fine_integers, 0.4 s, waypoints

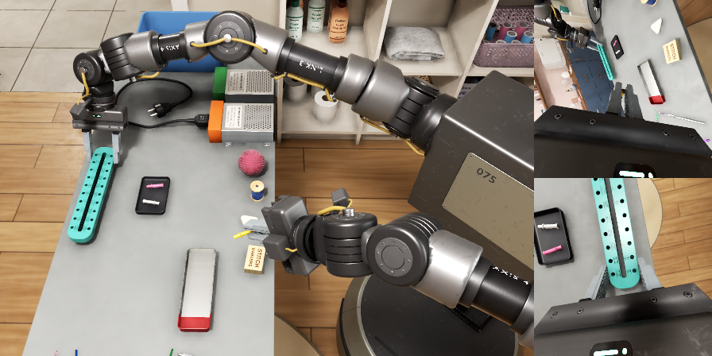R 528 -744 815, 37 28 -88, 71 -70 8, 50. L 485 -274 994, 12 -78 -61, 12 62 -77, 7. Camera 762 38 1675, -43 -44 -79, -72 70 0
52850,-74403,81467,-27102,-11534,-7079,4964,48479,-27403,99405,837,26839,-12942,686

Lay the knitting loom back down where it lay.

53121,-74786,79790,-27094,-11532,-7140,3978,48406,-27469,99442,951,26758,-12948,0
